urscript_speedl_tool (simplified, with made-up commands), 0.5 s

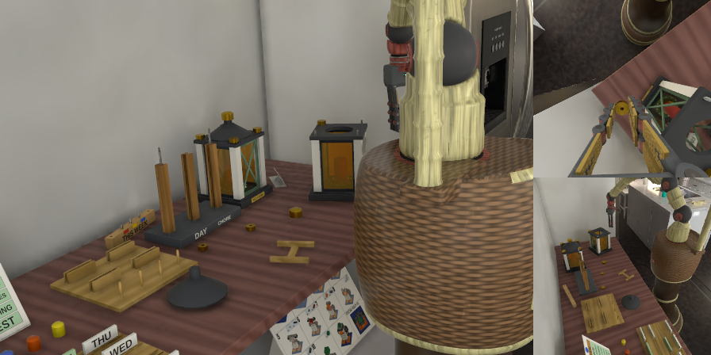R 370 491 1930, 0 100 0, -93 0 -37, 25. Base. Camera 697, -2 31 95, 100 7 0

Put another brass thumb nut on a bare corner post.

speedl(in_tool([-0.010, 0.012, -0.047, 0.00, 0.00, -0.69]), a=5)
rq_move(230)
set_base([0.000, 0.000, 0.000])
